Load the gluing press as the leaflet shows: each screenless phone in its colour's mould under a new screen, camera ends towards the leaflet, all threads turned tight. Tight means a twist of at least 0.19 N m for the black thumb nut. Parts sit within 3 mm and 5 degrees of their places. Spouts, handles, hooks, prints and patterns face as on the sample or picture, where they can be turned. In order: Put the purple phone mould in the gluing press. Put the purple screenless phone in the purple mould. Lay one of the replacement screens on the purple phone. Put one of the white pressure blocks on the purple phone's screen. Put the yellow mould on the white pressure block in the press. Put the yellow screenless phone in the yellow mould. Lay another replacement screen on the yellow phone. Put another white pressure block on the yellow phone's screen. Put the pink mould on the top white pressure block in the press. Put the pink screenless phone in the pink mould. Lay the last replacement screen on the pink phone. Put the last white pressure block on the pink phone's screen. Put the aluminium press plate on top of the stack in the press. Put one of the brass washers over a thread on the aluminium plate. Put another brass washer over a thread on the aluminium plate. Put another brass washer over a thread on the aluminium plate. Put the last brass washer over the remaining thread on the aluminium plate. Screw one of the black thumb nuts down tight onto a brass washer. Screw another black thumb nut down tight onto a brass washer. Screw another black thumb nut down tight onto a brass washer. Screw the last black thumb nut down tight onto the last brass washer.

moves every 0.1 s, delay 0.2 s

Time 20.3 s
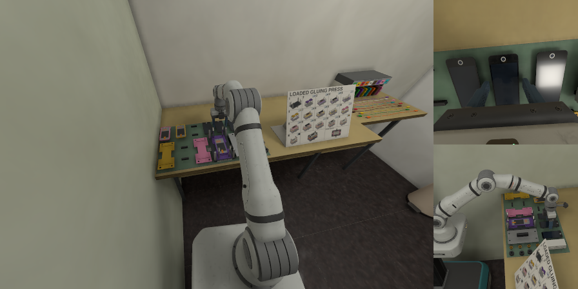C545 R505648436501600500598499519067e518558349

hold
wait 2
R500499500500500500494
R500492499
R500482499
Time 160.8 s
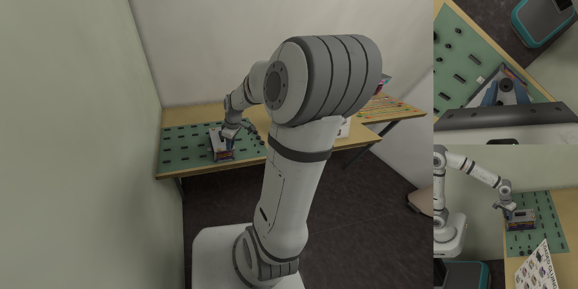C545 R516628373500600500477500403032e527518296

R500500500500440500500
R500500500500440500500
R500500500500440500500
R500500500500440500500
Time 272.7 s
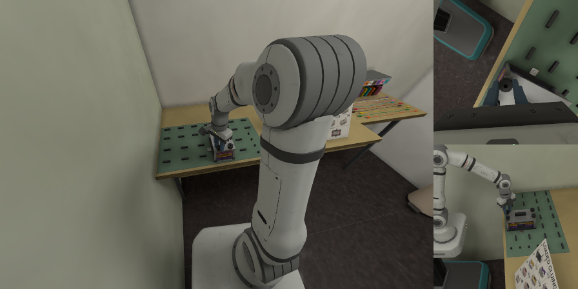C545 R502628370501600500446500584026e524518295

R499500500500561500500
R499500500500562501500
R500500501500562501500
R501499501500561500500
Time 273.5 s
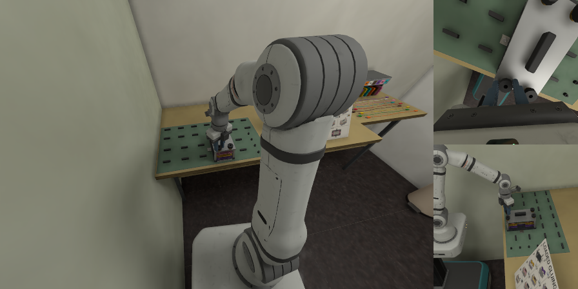C545 R502629370500600500589500546027e524518295

R500500501500561500500
R500500500500562500500
R500500500500562500500
R500499500500562500500
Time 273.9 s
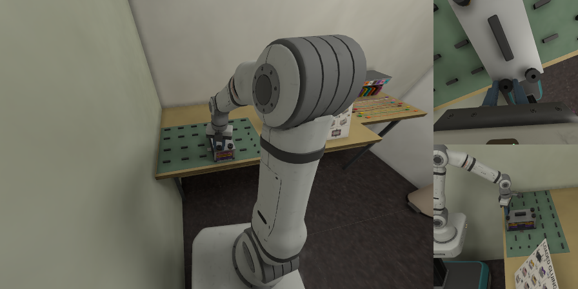C545 R502629370500600500594500466027e524518295

R500499500500562500500
R500500500500562500500
R499500500500562500500
R499500500500561500500
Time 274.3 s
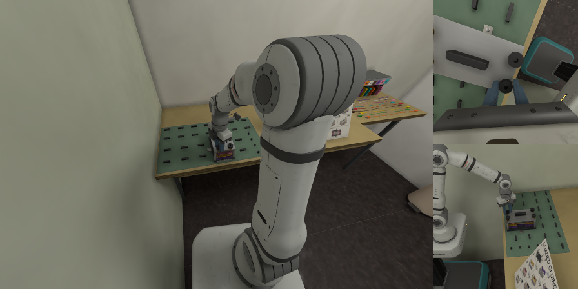C545 R502629370500600500528500404026e524518295

R499500500500562500500
R500500501500561500500
R500500501500554500500
R500499501500544500500
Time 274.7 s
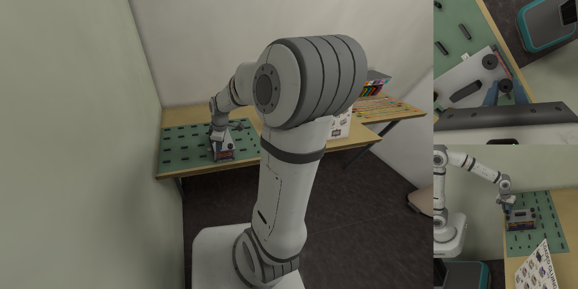C545 R502629370500600500456500410026e524518295

R500499501500527500500
R500500501500512500500
hold
hold
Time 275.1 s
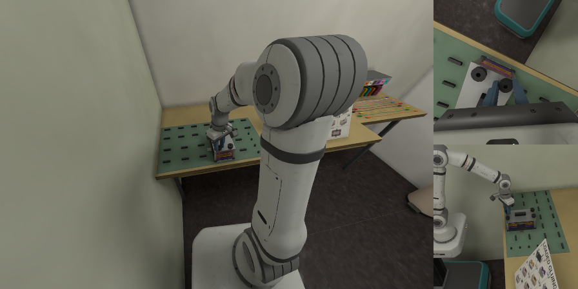C545 R502628370500600500425500434027e524518295

R500500501500501500510
R500500501500501500508
hold
hold
hold
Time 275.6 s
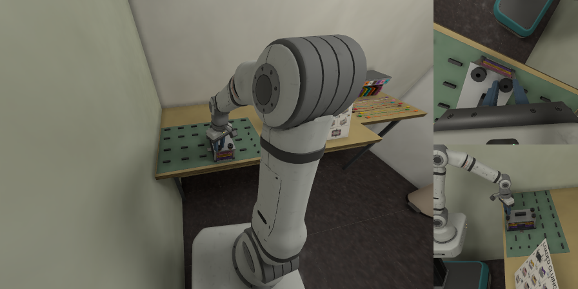C545 R502629370500600500424500435036e524518295

hold
R500492499
R501483499500500500540
R501470496500500500540
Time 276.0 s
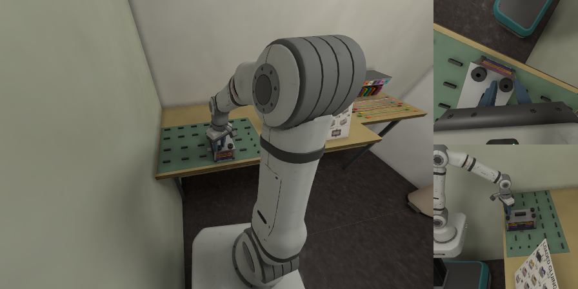C545 R502628370500600500424500435035e524518295

R502463492500500500540
R504460485500500500539
R507464479
R507474479
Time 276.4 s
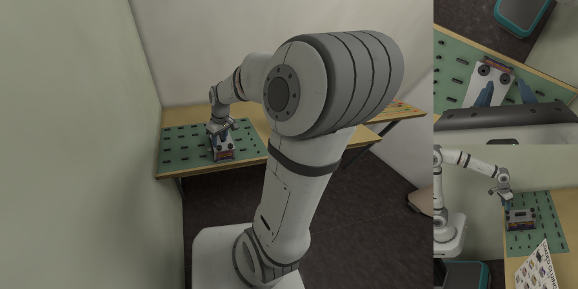C545 R503614367500600500424500435059e527516286

R505483484
R502492492
R501497497
hold
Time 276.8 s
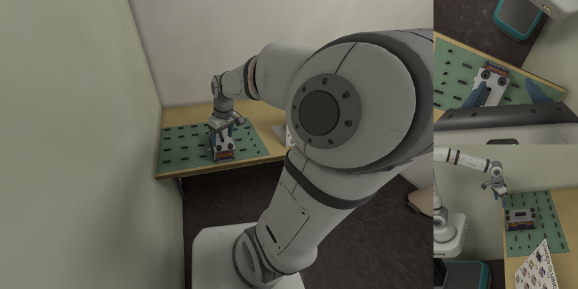C545 R505606361500600500424500435080e529514277

hold
hold
hold
hold
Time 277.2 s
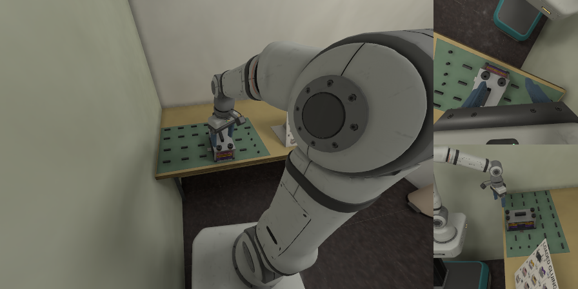C545 R505606360500600500424500435080e529514277

hold
hold
hold
hold
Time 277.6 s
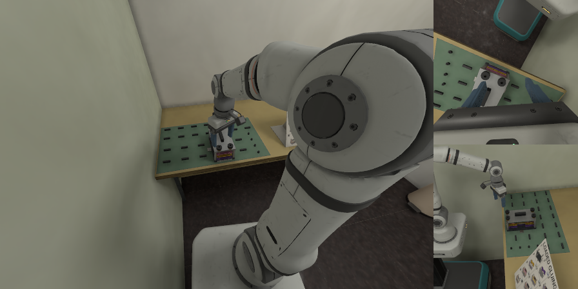C545 R505606360500600500424500435080e529514277

done
